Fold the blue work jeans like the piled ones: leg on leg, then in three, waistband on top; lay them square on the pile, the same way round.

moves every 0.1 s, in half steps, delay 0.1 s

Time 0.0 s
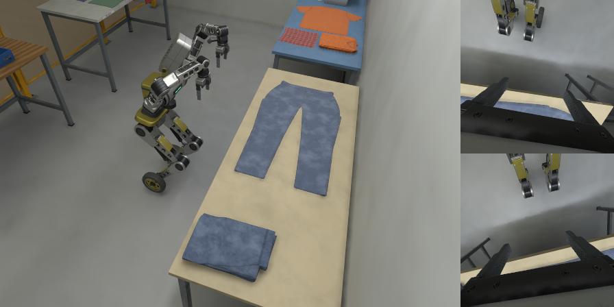C546 R472791655500600500538500593110e418750610 L500777728500600500538500593110e465751784

hold
R499498488500502498500
R500494470498504496500
R500490446496508494500
R500488424493510493500
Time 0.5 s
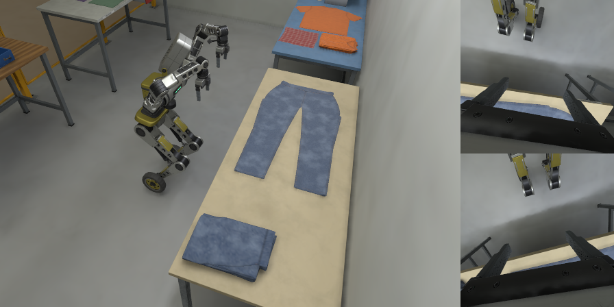C546 R472790651502600499540500592110e417750608 L500777728500600500538500593110e465751784

R499486412491512493500e463510467
R498484408491512493500e461510471
R499484410493512491500e463512471
R499484410493512491500e467516471
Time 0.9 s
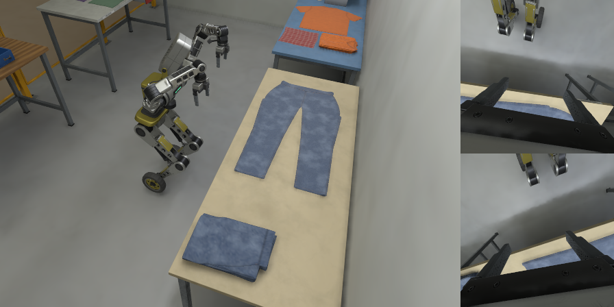C546 R472787632508599493548502588110e410752601 L500777728500600500538500593110e465751784

R499484410491512491500e470516474
R499484410491512491500e472516478
R497484410491514493500e474514480
R499484410491514493500e478516480
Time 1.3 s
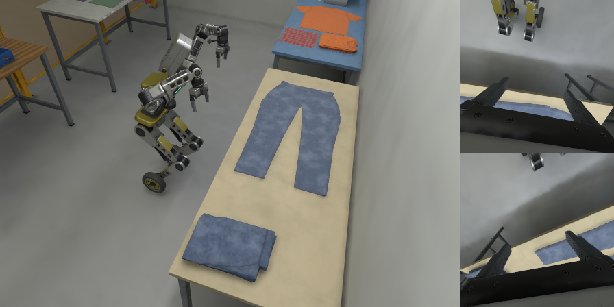C546 R472783612513598487556503583110e403756595 L500777728500600500538500593110e465751784

R499484410491512491500e480514482
R499486410491512491500e481514484
R499484410491512491500e483514487
R499484410491512491500e487512489
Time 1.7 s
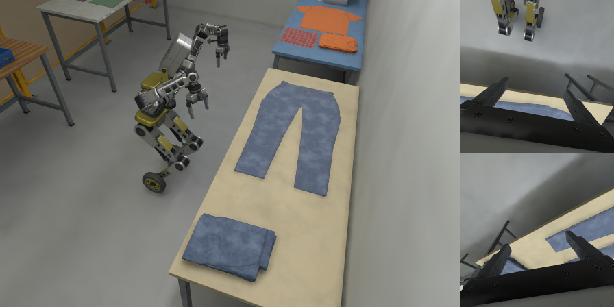C546 R471780593518596480564504577110e398759591 L499777728500600500538500593110e465750784

R498484408491512491500e491510491
R496484408491512491500
R497484410491514491500
R499484410493514491500
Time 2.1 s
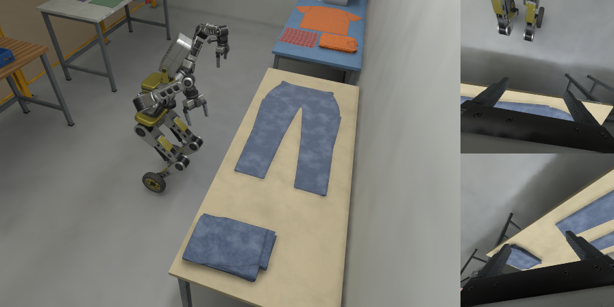C546 R470776573522593472571504571110e396762589 L500777728500600500538500593110e465751784

R499484410493512491500
R499484410491512491500
R499484410491512491500
R499484410491512491500
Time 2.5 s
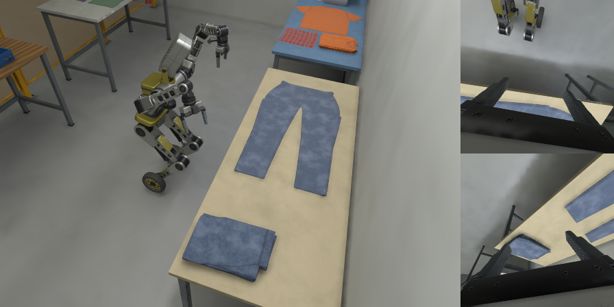C546 R470773553526590465577502564110e398764588 L499777728500600500538500593110e465751784

R497484410491512493500
R497482410491512491500
R500484422491512491500
R499488440494510495500
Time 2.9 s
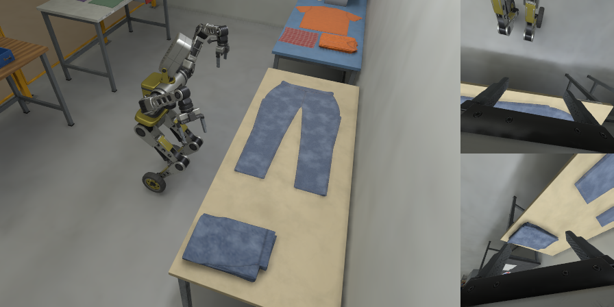C546 R469769534528586458583500556110e403764588 L500777728500600500538500593110e465751784

R501492464496504496500
hold
hold
hold
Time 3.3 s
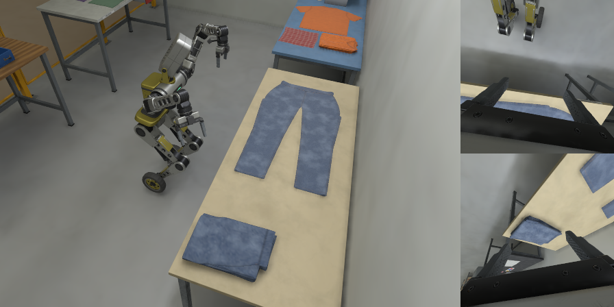C546 R469768527529585456584500554110e409764590 L499777728500600500538500593110e465751784

hold
hold
B504500503
B514500512
B527501523
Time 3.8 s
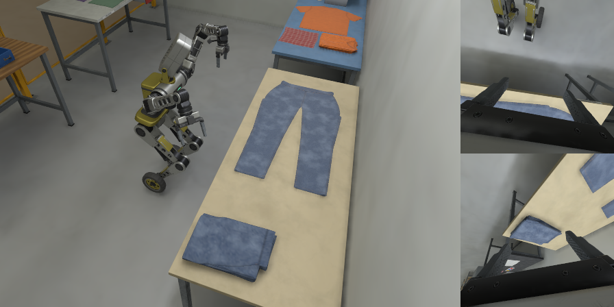C546 R469768527529585455584500554110e409764589 L500777728500600500537500593110e465751784

R508504499 B540501534
B550502542
B558502549
R502500502 L500500502 B562503553
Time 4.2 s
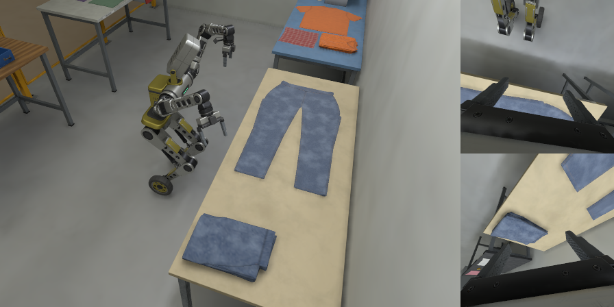C546 R501768529533585458579500562110e435764585 L512777732500600500529500596110e472751785

B562503553
L500500502 B560503551
B554503546
B546502539
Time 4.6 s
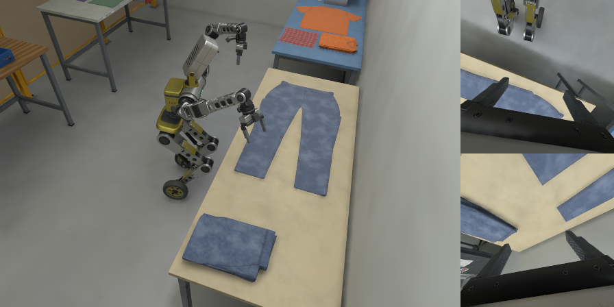C546 R552768539539585464568500573110e478764584 L531777741500600500513500599110e483751787

L498500500 B535501530
B522500520
R496498498 B510500508
R494496497 B510500494
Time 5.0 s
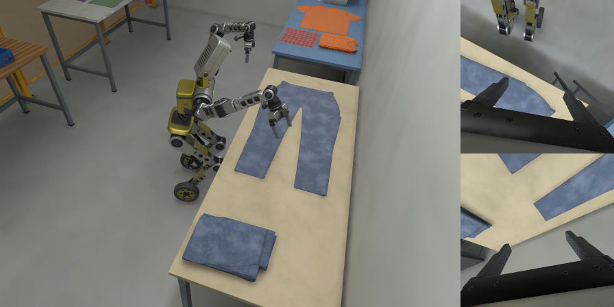C546 R583768549542585468561500579110e505764587 L543778747500600500504500600110e490751789

L498498498 B522500481
R504504498 B538499471
R506506500 L508504497 B549498465
R502502498500502500500 B551498464
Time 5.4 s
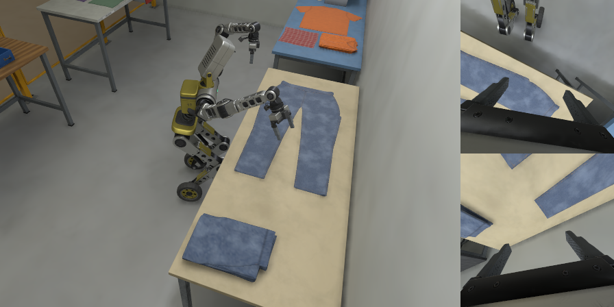C546 R584768542541585466564500577110e508764584 L554777743500600500508500600110e504751787

R498500498 B544499469
B531500478
R496498502 B514500490
R498498502 L496498502
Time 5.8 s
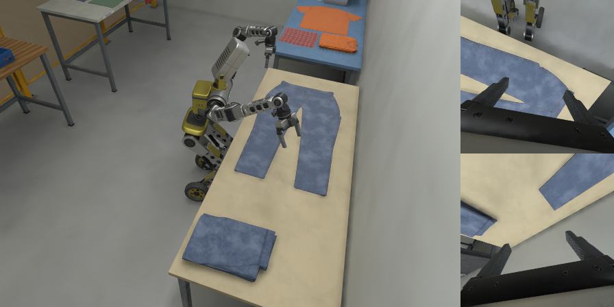C546 R589768530537585462571500570110e517764578 L576778733500600500517500599110e531751780

B499500500
B501500499
B503500498
B504500497
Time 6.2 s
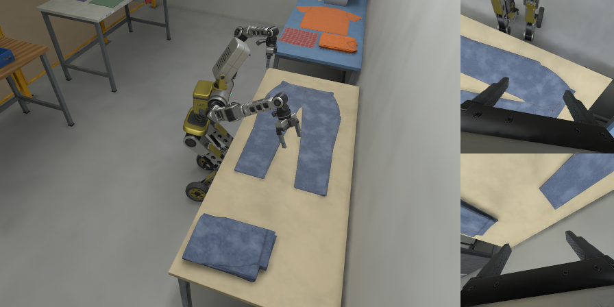C546 R589768529537585462572500569110e517764578 L578777732500600500518500598110e533751780

B506500496
L500500500 B507500496
B507500495
B507500494
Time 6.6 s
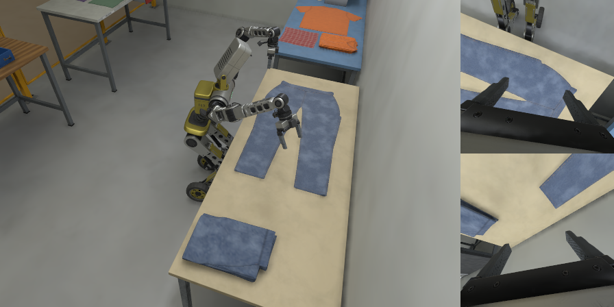C546 R589768528537585461573500569110e518764577 L580777731500600500519500598110e536751779

B508500494
B509500494
B509500494
B509500493
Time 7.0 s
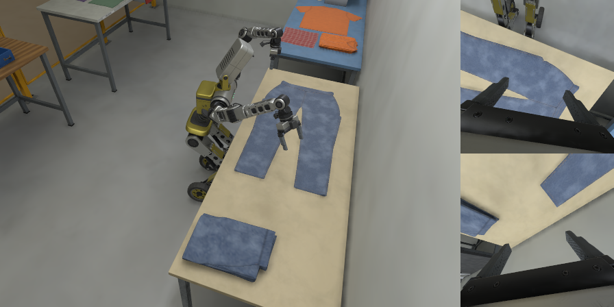C546 R590768525536585461574500567110e520764576 L585777728500600500521500598110e541751778

B510500493
B511500492
B511500492
B510500492
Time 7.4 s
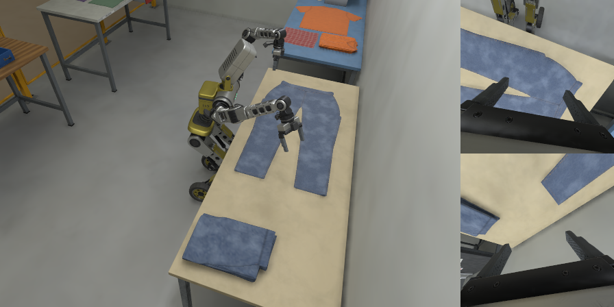C546 R591768522535585460575500566110e521764574 L590777725500600500523500597110e547751776

B510500492
B511500492
B511500492
B511500493
